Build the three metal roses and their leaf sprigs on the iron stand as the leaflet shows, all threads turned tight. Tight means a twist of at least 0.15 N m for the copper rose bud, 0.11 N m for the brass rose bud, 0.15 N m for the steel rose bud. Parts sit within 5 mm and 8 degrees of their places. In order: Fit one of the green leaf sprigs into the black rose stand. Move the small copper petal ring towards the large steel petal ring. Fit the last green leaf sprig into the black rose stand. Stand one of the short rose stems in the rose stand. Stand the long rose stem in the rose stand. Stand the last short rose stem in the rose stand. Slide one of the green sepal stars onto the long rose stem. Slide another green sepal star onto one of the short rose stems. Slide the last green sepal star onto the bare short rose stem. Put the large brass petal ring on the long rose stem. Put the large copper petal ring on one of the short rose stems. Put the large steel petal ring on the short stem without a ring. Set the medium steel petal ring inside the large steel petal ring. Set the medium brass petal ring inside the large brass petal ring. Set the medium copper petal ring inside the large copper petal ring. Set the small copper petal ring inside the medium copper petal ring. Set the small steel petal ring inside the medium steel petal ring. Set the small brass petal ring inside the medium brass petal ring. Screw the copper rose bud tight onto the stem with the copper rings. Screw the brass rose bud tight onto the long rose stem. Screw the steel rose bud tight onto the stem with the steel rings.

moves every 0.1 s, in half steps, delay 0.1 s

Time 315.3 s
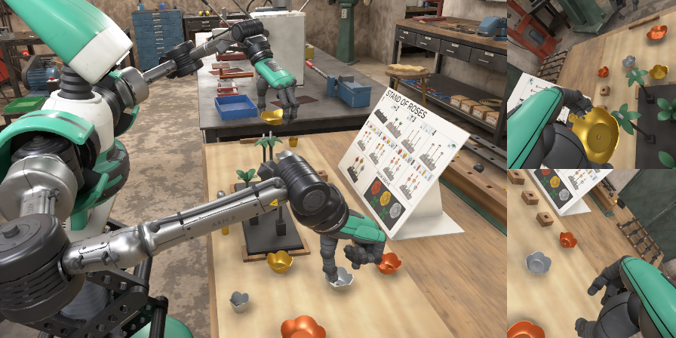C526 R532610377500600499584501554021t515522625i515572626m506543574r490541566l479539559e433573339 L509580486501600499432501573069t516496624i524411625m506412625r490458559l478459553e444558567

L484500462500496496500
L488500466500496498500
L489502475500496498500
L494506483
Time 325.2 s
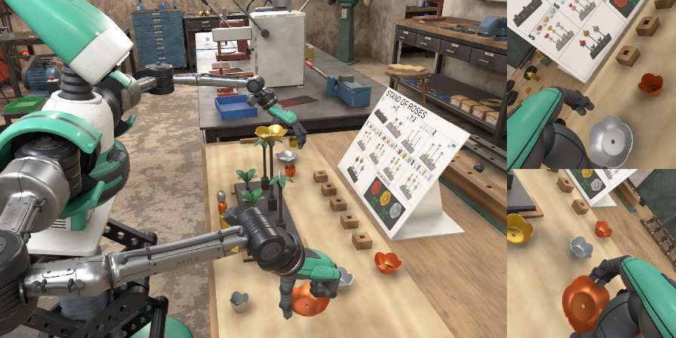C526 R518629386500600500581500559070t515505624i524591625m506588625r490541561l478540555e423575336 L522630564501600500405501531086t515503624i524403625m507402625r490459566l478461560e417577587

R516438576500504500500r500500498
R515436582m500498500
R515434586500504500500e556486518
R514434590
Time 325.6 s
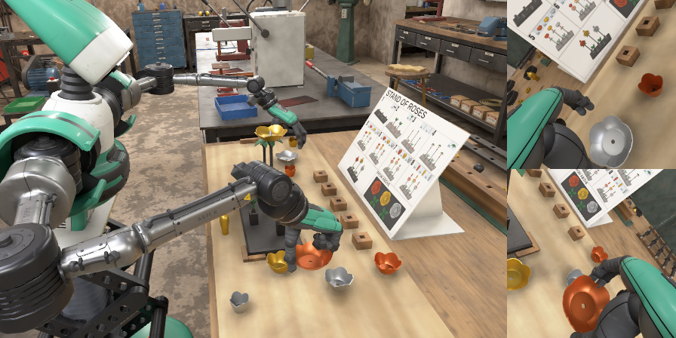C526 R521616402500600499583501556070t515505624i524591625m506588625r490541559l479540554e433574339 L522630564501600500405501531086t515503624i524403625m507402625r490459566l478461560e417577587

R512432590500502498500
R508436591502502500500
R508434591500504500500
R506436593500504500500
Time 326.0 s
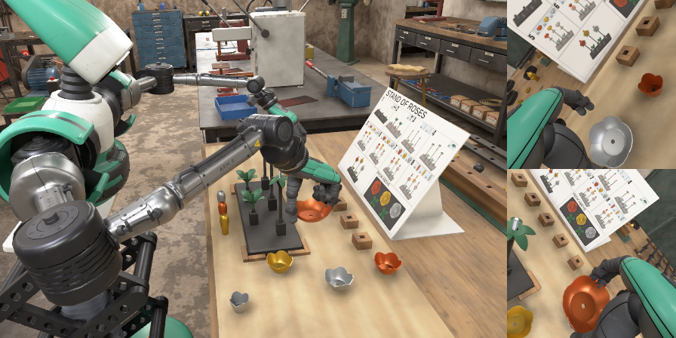C526 R523602421500600500584500555070t515505624i524591625m506588625r490541559l479540554e446571346 L522630564501600500405501531086t515503624i524403625m507402625r490459566l478461560e417577587

R504436595e563470549
R502438595500504498500e560466555
R500440595e556464558
R497442596502504500500e553460566
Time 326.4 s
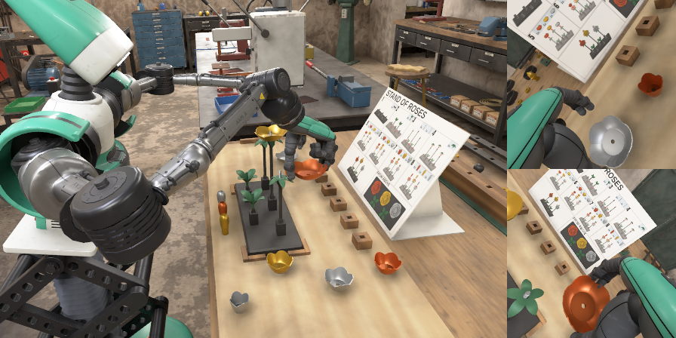C526 R524590441501600499585500552070t515505624i524591625m506588625r490541559l479540554e459564358 L522630564501600500405501531086t515503624i524403625m507402625r490459566l478461560e417577587

R495444598
R493446600500504500500
R489452599
R487454601500504498500
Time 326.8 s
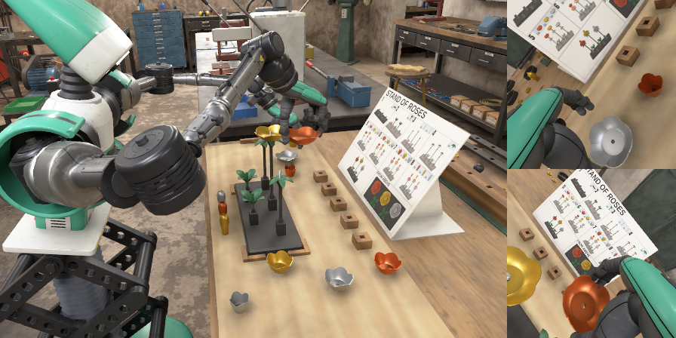C526 R522579461500600499587500550070t515505624i524591625m506588625r490541559l479540554e468556374 L522630564501600500405501531086t515503624i524403625m507402625r490459566l478461560e417577587

R485460603e527462585
R482466605e520460589
R481478602500502500500t502507501m499499500
R477494596500504500500
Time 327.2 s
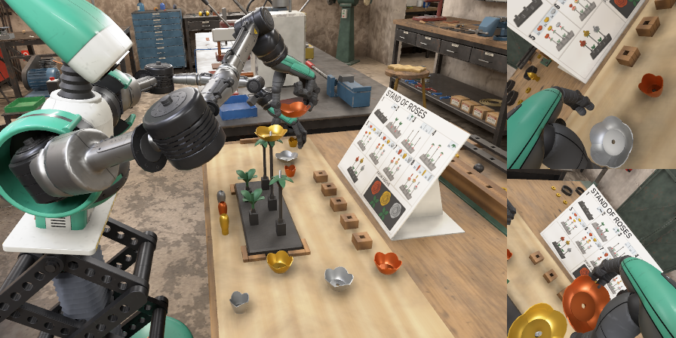C526 R519572482500600499587500549070t515505624i523591625m506588625r490541559l479540554e473549392 L522630564501600500405501531086t515503624i524403625m507402625r490459566l478461560e417577587

R478510586502504498500
R480530572
R481548558502502498500t499506500i500495501
R485562543500502500500e507514529
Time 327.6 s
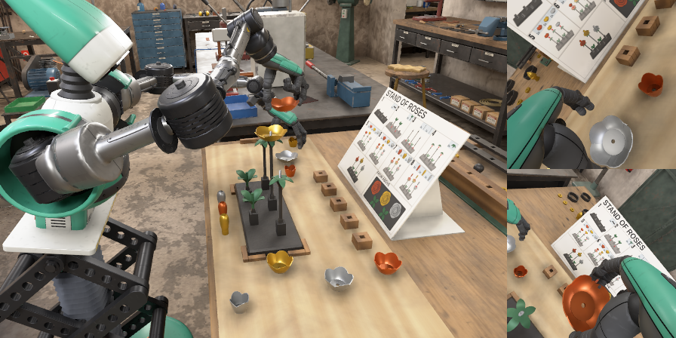C526 R514578498501600500588499547070t516505625i523591625m505588625r490541559l479540554e475550404 L522630564501600500405501531086t515503624i524403625m507402625r490459566l478461560e417577587

R491570529500502500500e506520515
R494566515500502500500e507518509
R497554506
R498534502
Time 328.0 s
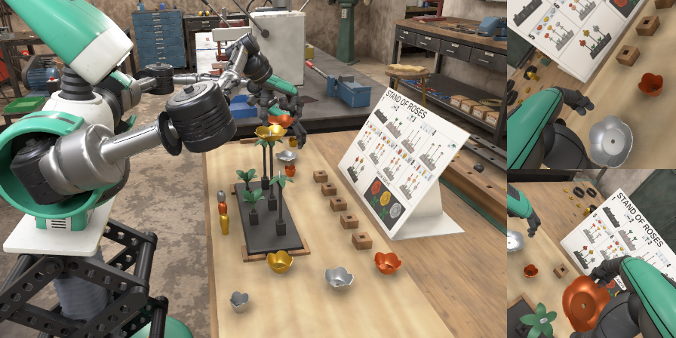C526 R513591502501600499589500545070t515505625i524591626m505588625r490541559l479540554e476553406 L522630565501600499405501531086t515503624i524403625m507402625r490459566l478461560e417577587

hold
hold
R500498500500502500500
L500500500
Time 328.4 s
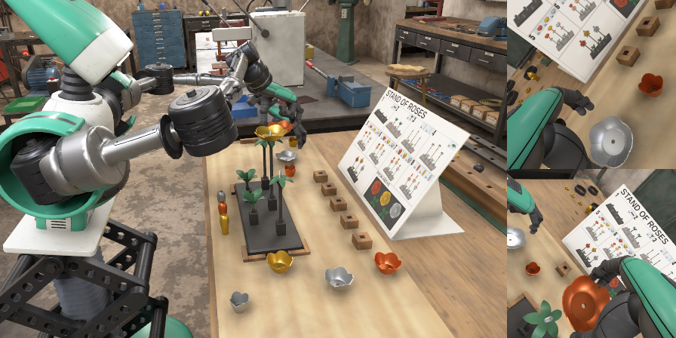C526 R513593502501600500589500545070t515505625i524591626m505588625r490541559l479540554e477554406 L522630564501600500405501531086t515503624i524403625m507402625r490459566l478461560e417577587

hold
R490498501502498500500
R475498505
R465500510504496502500
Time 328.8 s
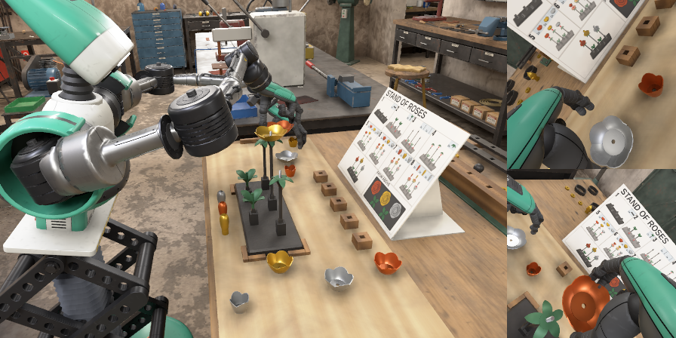C526 R511593503500600501589499545070t515505625i524591626m505588625r490541559l479540554e477554406 L522630564501600500405501531086t515503624i524403625m507402625r490459566l478461560e417577587

R460500512504494502500
R463500510
R469502509502496500500
R479504508
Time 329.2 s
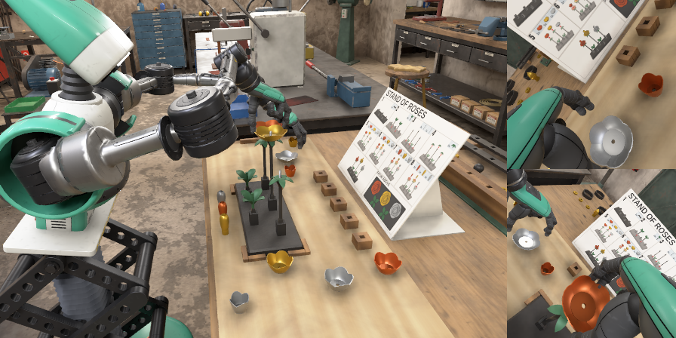C526 R503594505500600503588499548070t515505625i524591626m505588625r490541559l479540554e477554406 L522630564501600499405501531086t515503624i524403625m507402625r490459566l478461560e417577587

R490510503502498502500
R496512502
R498514500
R498510500
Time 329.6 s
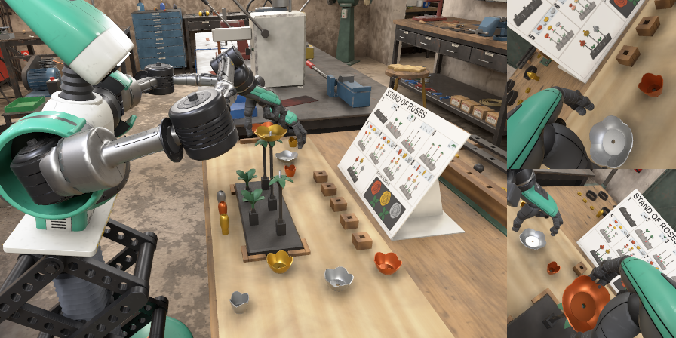C526 R502596506498600503587500549070t515505625i524591626m505588625r490541559l479540554e477556406 L522630564501600500405501531086t515503624i524403625m507402625r490459566l478461560e417577587

hold
R500500500t499506500i500494500m501498500
hold
hold
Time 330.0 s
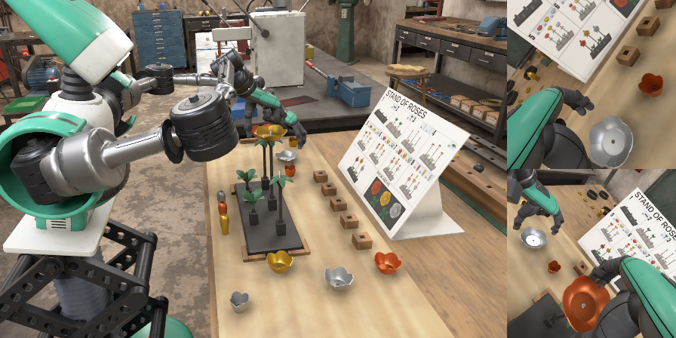C526 R502597506498600503587500549070t514505624i524590625m506588625r490541559l479540554e477556406 L522630564501600500405501531086t515503624i524403625m507402625r490459566l478461560e417577587

R500504500
R500510500t502507500i499496500
R498514500
R498514500
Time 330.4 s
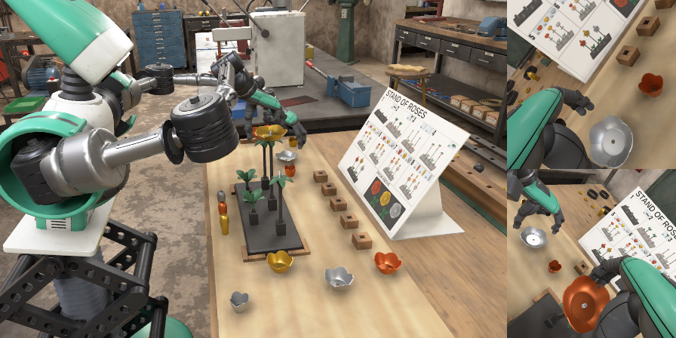C526 R502599506499600503587500549070t515505624i524591625m506588625r490541559l479540554e477557406 L522630565501600500405501531086t515503624i524403625m507402625r490459566l478461560e417577587

hold
R500502498
hold
hold
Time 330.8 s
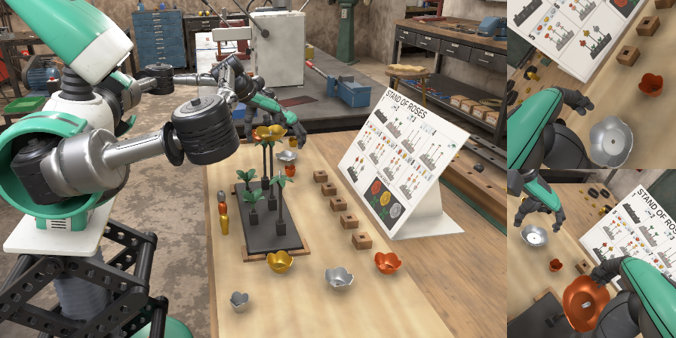C526 R502600506498600503587500549070t515505624i524591625m506588625r490541559l479540554e477558405 L522630565501600500405501531086t515503624i524403625m507402625r490459566l478461560e417577587

R500500500t500506500i499495500 L500502500t500501500
Rt500503500i500497500m500499500 L500512498500498500500
Rt500499500i500501500m500501500 L500526496500496500500
L498532496500496500500
R500496500t500499500i500502500m500502500 L500532500
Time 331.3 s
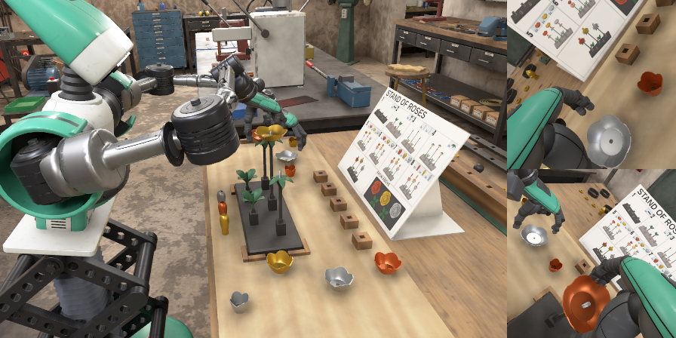C526 R502600506498600503587500549072t515504624i524592625m506589625r490541559l479540554e477558405 L522634564501600500404501530087t515504624i524403625m507402625r490459566l478461560e417578587

R498480500t500498500i500502500m500503500 L500530500
R500460500t500496500i500503500m500504500e494476503 L500526500
R504440498t500492500i500506500m500507500r500500502l500500502 L498520500
R511430493t500494500i500504500l500500503 L498514500
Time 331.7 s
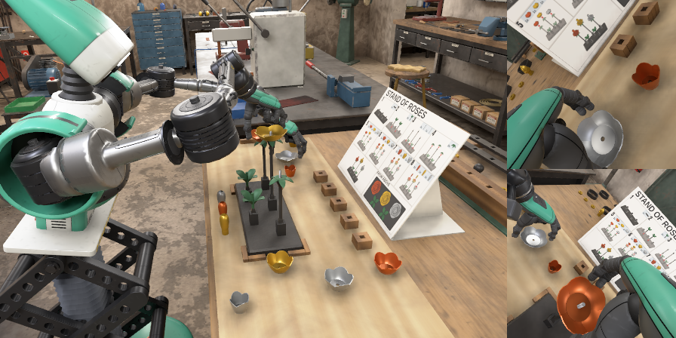C526 R502595506499600503587500549079t515501624i524595625m506593625r490541559l479540554e476554406 L523640564501600499404501529087t515504624i524403625m507402625r490459566l478461560e417579586

R526432485t500497500i500501500 L498510500
R545438475r500500502
R563450459498500500500l500500502
R574464446r500500502
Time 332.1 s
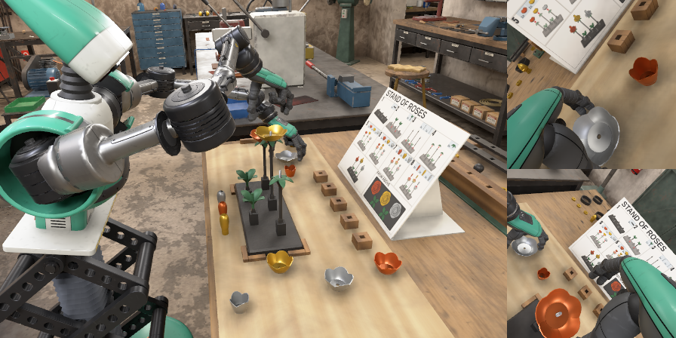C526 R509581502498600503587500549087t515496624i524598625m506597625r490541562l479540557e475551404 L522642564501600499404501529087t515504624i524403625m507402625r490459566l478461560e418580586

R582478433500502498500r500500502e500502466
R581492424500502498500r500500502l500499501e498508460
R575504418e497512453
R570514413r500499501
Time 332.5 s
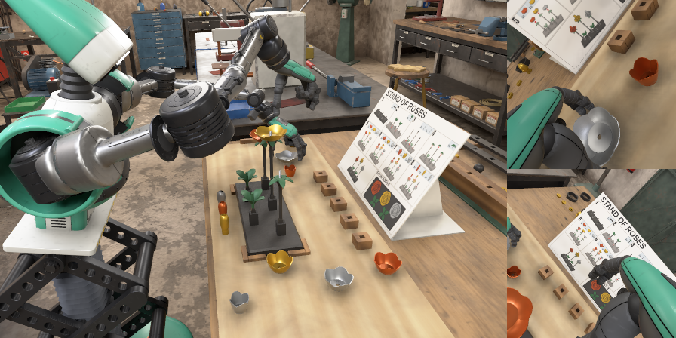C526 R526578488499600502588500548087t515496624i524598625m506597625r490541565l478540559e475553396 L522641564501600499404501529087t515504624i524403625m507402625r490459566l478461560e418580586

R560520408r500499501l501500501
R553526405
R543532404498500500500
R535536401e483524438
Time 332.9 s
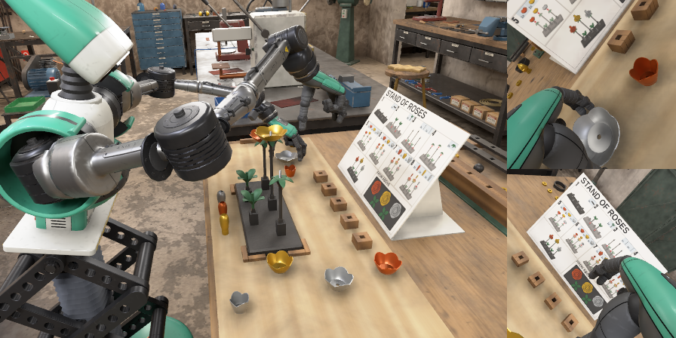C526 R538583470499600502588500548087t515496624i524598625m506597625r490540566l479539560e474559385 L522642564501600499404501529087t515504624i524403625m507402625r490459566l478461560e418580586

R527540400498500498500e477524433
R519544398e473526433
R511548399e469526434
R503548400
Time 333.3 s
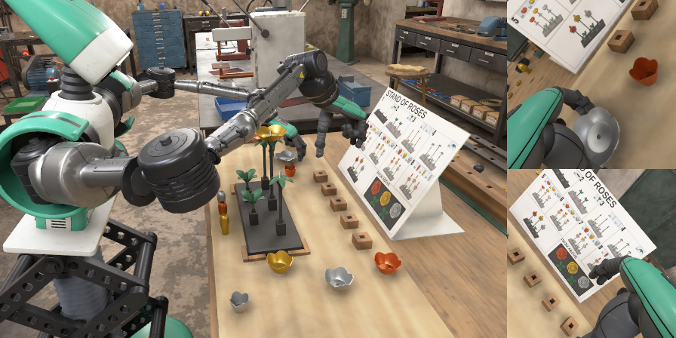C526 R544591449500600501587500549087t515496624i524598625m506597625r490540566l479539560e468564371 L522641564501600499404501529087t515504624i524403625m507402625r490459566l478461560e418580586

R495556403
R490558406498502500500
R484562410
R479566413
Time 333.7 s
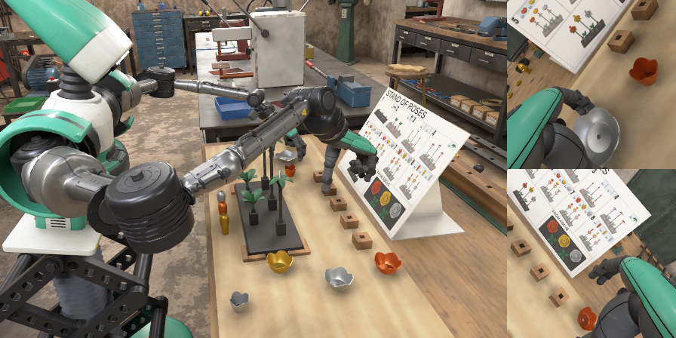C526 R543603429500600501588500548087t515496624i524598625m506597625r490540566l479539560e459570357 L522642564501600499404501529087t515504624i524403625m507402625r490459566l478461560e418580586

R477570419
R476574429
R478574445498500500500
R482570462
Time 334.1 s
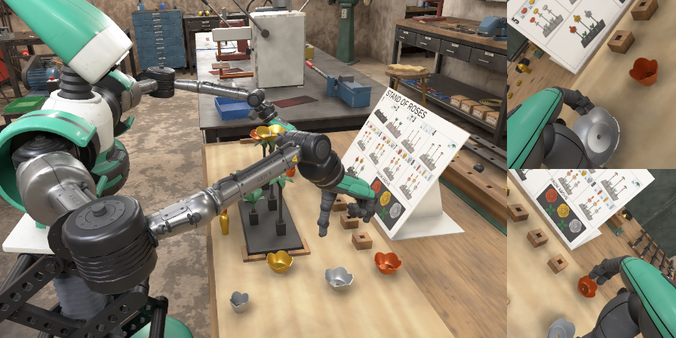C526 R538618413500600500588500548087t515496624i524598625m506597625r490540566l479539560e449576348 L522641564501600499404501529087t515504624i524403625m507402625r490459566l478461560e418580586

R488558479
R495546487e492504495
R498526496
hold
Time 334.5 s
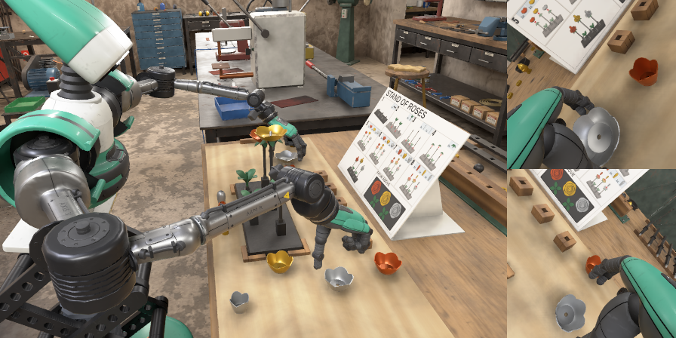C526 R537629409500600500588500548087t515496624i524598625m506597625r490540566l479539560e447577347 L522641564501600499404501529087t515504624i524403625m507402625r490459566l478461560e418580586

hold
hold
Lt500495500i500506500m500506500
R500500500 Lt500490500
Lt500496500i500505500m500505500
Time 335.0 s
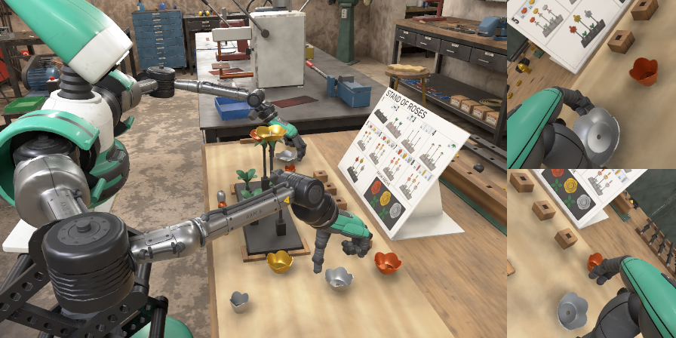C526 R536630409500600500588500548087t515496624i524598625m506597625r490540566l479539560e447577347 L522641564501600499404501529077t515499625i523408625m506407625r490459566l478461560e418580586

Lt500496500i500505500m500505500
Li500502500m500502500
Lt500494500i500503500m500502500r500500497l501499498
hold
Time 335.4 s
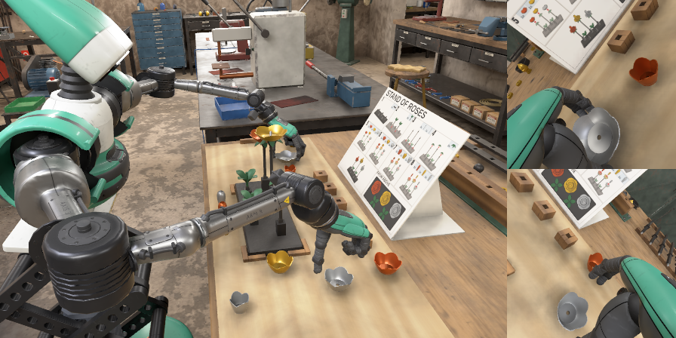C526 R537630409500600500588500548087t515496624i524598625m506597625r490540566l479539560e447577347 L522642564501600499404501529071t515496624i524410625m506410625r490459565l479461559e418580586

Lt500494500i500504500m500503500r500500497l501500497
L500492500i500505500m500504500r500500497l500500498
L500482500r500500497l500500498
L503470494t500494500l500500498
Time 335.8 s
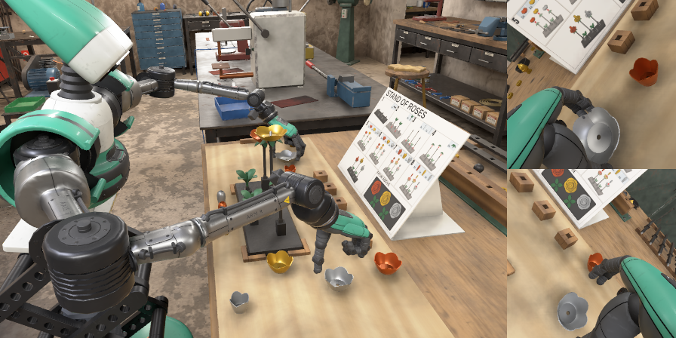C526 R537630409500600500588500548087t515496624i524598625m506597625r490540566l479539560e447577347 L522640564501600499404501529069t515496624i524411625m506412625r490459561l479460556e417579586

L506462485
L509458473m500502500r500499498l500499498
L512456463
L515450455t501495501i499503501m500501500
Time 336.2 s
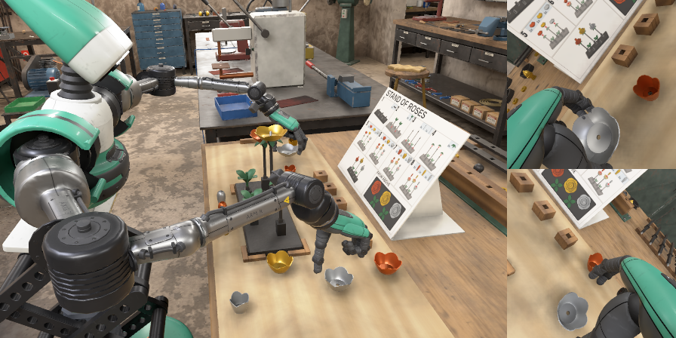C526 R537630409500600500588500548087t515496624i524598625m506597625r490540566l479539560e447577347 L524632559501600499404501529069t515495624i524411625m506412625r490459559l478460554e419578586

L516444447500502500500t501496501r500500501l500500501
L515438437e530478487
L516434429500502500500t501494500i499504500m500502500e532474485
L515430423500504500500
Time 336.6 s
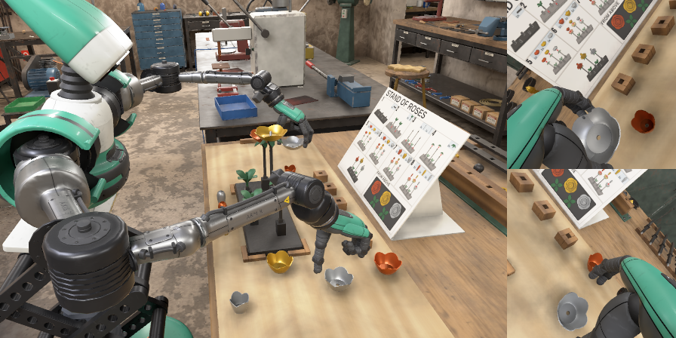C526 R537630409500600500588500548087t515496624i524598625m506597625r490540566l479539560e447577347 L528620547501600499405501530070t515496625i524410626m506411625r490459560l478460554e425574583

L513430419500506500500r500499499l501500499
L511426417500506500500t500494500i500505500
L509428415500506500500
L507430414500506500500
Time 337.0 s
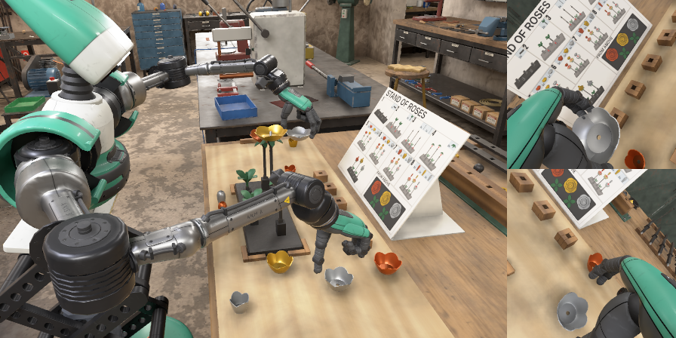C526 R537630409500600500588500548087t515496624i524598625m506597625r490540566l479539560e447578347 L530606530501600499406501534069t515496624i524411625m506412625r490458559l479460554e433569578

L506430412500508500500e540464464
L502432412500510500500
L500432409500510500500
L498436409500510500500
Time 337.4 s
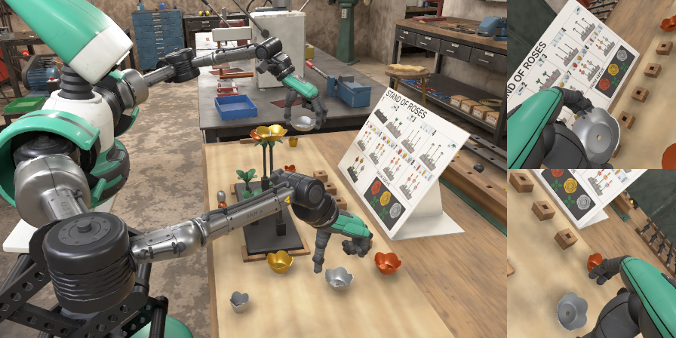C526 R536630409500600500588500548087t515496624i524598625m506597625r490540566l479539560e447577347 L531592512501600500408501540069t515496624i524411625m506412625r490458559l479460554e442563570

L496436407500510500500
L492438407500512500500
L488440404500514498500e530462447
L486446404500514498500
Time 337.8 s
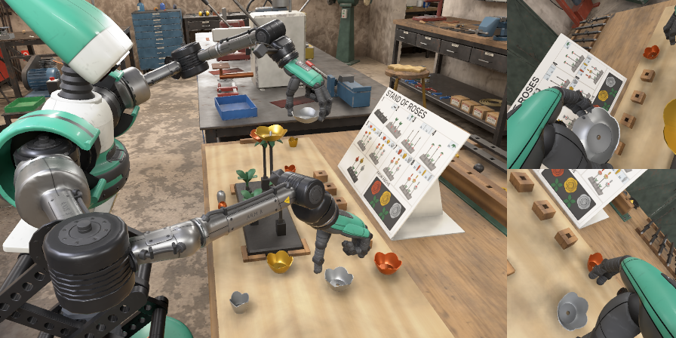C526 R537630409500600500588500548087t515496624i524598625m506597625r490540566l479539560e447577347 L530579492501600500412501548069t515496624i524411625m506412625r490458559l479460554e450556560

L483452402498514500500
L479462401498514500500
L478472405500514500500
L475490413500514500500e517486452
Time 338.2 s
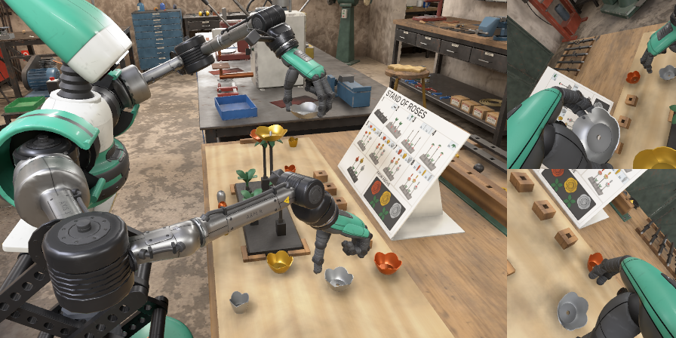C526 R537630409500600500588500548087t515496624i524598625m506597625r490540566l479539560e447577347 L526571472501600500417501556069t515496624i524411625m506412625r490458559l479460554e455551548

L475508421500514500500e512490461
L477526433500514498500e513504471
L480546447498512500500e514522483
L484562462498512500500e510528497
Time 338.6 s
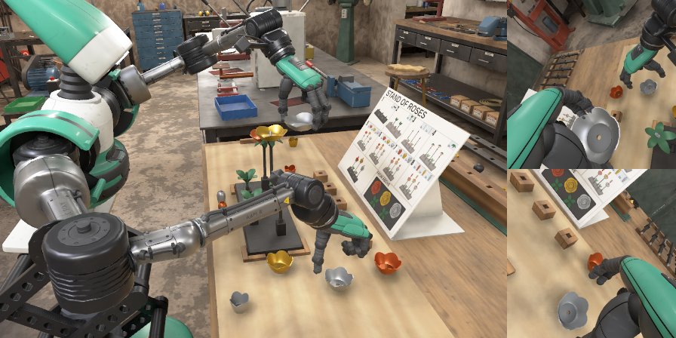C526 R536630409500600500588500548087t515496624i524598625m506597625r490540566l479539560e447578347 L522576457501600500423501564069t515496624i524411625m506412625r490458559l479460554e458552541

L489570475500514500500e508528503
L493566487500514500500
L496558496500510500500
L498536498498506500500
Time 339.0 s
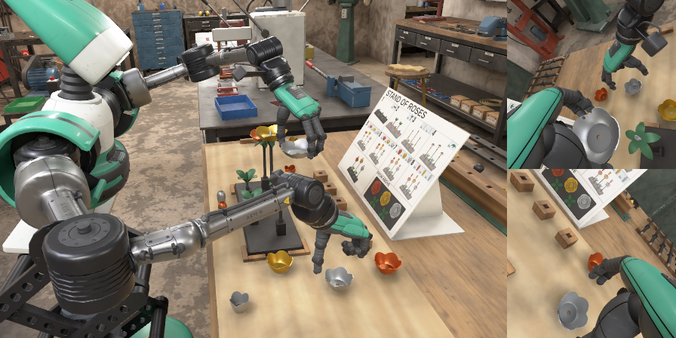C526 R537630409500600500588500548087t515496624i524598625m506597625r490540566l479539560e447578347 L521590454501600500429501570069t515496624i524411625m506412625r490458559l479460554e460558542

L498516500
L498502500500502500500
hold
hold
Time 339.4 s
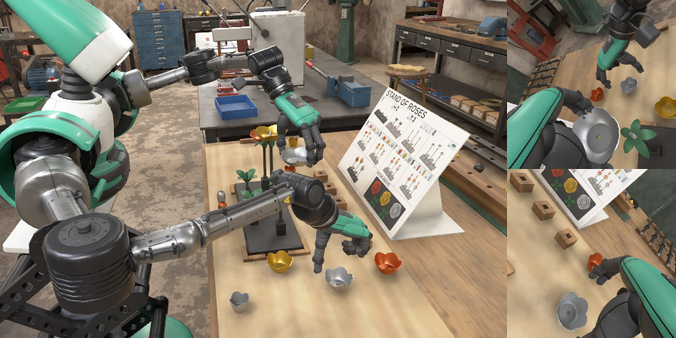C526 R536630409500600500588500548087t515496624i524598625m506597625r490540566l479539560e447578347 L520592454501600499430501572069t515496624i524411625m506412625r490458559l479460554e460559542

L487500494500494500500
L473500489500490498500
L463498486500490498500
L462498484498490498500
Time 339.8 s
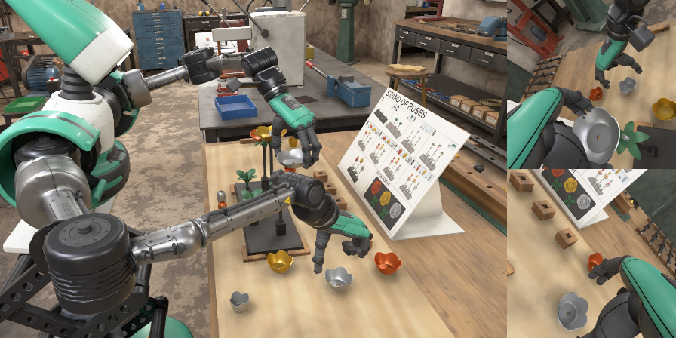C526 R537630409500600500588500548087t515496624i524598625m506597625r490540566l479539560e447578347 L516592452501600499427501568069t515496624i524411625m506412625r490458559l479460554e459558543

L466500484498490498500
L473504487500492500500
L485508494
L492512497
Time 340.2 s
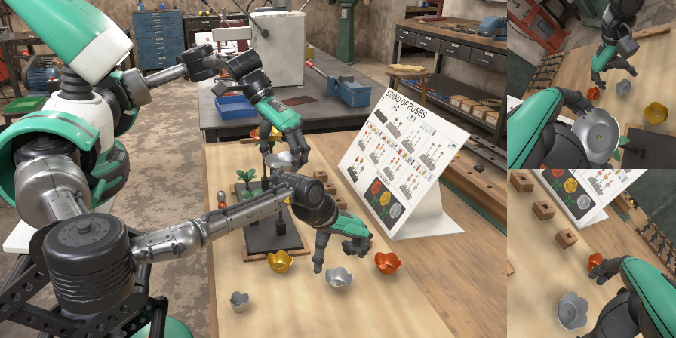C526 R537630409500600500588500548087t515496624i524598625m506597625r490540566l479539560e447578347 L510593449502600499423502564069t515496624i524411625m506412625r490458559l479460554e459557543

L496514500
L498514500
hold
hold
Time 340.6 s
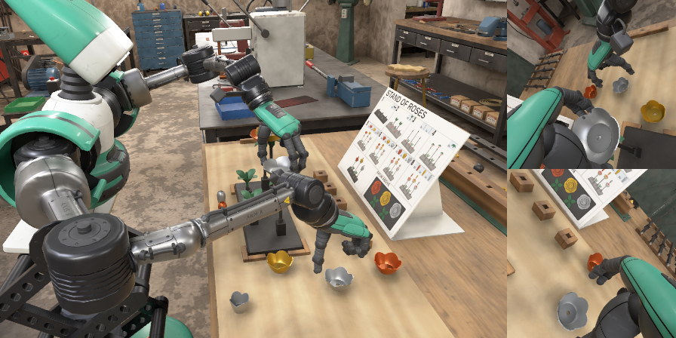C526 R537630409500600500588500548087t515496624i524598625m506597625r490540566l479539560e447578347 L510596449502600499423502564069t515496624i524411625m506412625r490458559l479460554e459558544

hold
L500506500e498492500
L500514500e498498504
L498514500
L498512500
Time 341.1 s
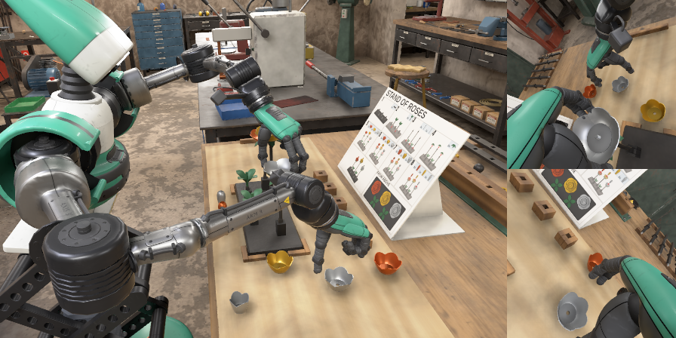C526 R537630409500600500588500548087t515496624i524598625m506597625r490540566l479539560e447577347 L510598449502600499423502564069t515496624i524411625m506412625r490458559l479460554e459558544

L500508500500498498500
hold
L500498500500500500500t500495500i499504500m501504499
Lt500497500i499503500m500502499
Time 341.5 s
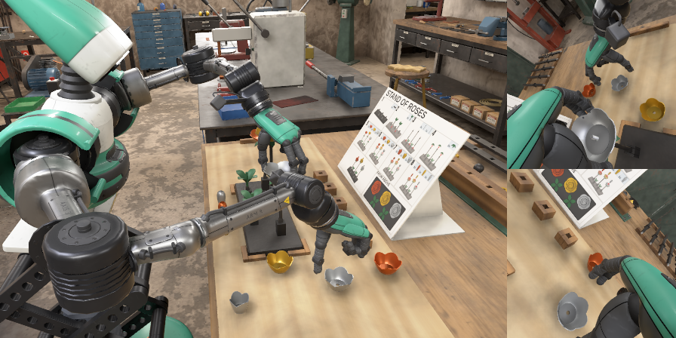C526 R537630409500600500588500548087t515496624i524598625m506597625r490540566l479539560e447577347 L510599449502600499423502563066t515493624i524413625m506412625r490458559l479460554e459558544

Lr499501501l500500501
Lt500498500i500502500m500501500r500501502l500501502
Rt500504500i500496500m500498500 Lt500498500i500501500m500501500
R500506500t500506500i500494500m500492500 Lt500499500m500501500r500499500l500500499
